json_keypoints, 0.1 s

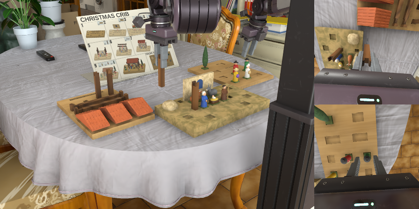R 395 -387 864, 26 0 -97, -2 -100 0, 35. L 334 119 936, 0 1 -100, 100 -1 0, 17. Base. Camera -487 718 1252, 74 -52 -42, -58 -81 -2
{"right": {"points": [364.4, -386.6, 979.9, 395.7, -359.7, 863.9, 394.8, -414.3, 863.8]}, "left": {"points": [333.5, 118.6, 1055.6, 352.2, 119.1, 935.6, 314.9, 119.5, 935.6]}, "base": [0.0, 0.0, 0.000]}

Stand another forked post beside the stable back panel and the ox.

{"right": {"points": [364.6, -386.4, 979.9, 395.8, -359.5, 863.9, 395.0, -414.1, 863.9]}, "left": {"points": [303.3, 85.8, 1048.2, 313.2, 86.1, 928.2, 292.9, 86.3, 928.2]}, "base": [-0.2, 0.0, 0.000]}
